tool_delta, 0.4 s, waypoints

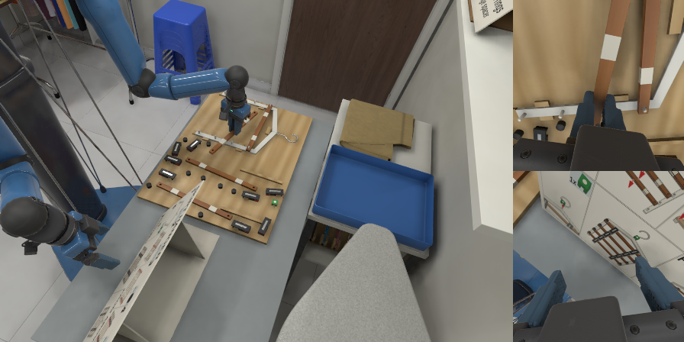R -303 784 356, 40 90 16, 49 -6 -87, 94. L -5 857 862, 1 100 -1, 82 -1 -58, 15. Base. Camera 920, 7 78 62, 100 -8 0

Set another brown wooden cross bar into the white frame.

R500500500 L512481500501501469485 B500500500
